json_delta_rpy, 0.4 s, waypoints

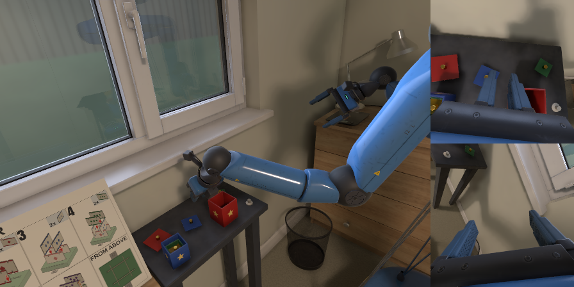R 478 35 262, 68 46 -57, 69 -11 72, 94. L 536 561 115, 60 3 -80, 5 -100 0, 24. Base. Camera -62 825 593, 78 -46 -42, -55 -83 -11

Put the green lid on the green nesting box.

{"right": {"position": {"x": 0.1, "y": -0.2, "z": -0.1}}, "left": {"position": {"x": 63.5, "y": -109.3, "z": -46.1}, "rotation": {"roll": -0.3, "pitch": 2.1, "yaw": -0.8}}, "base": {"forward": -0.1, "left": 0.2, "turn_left": 0.0}}
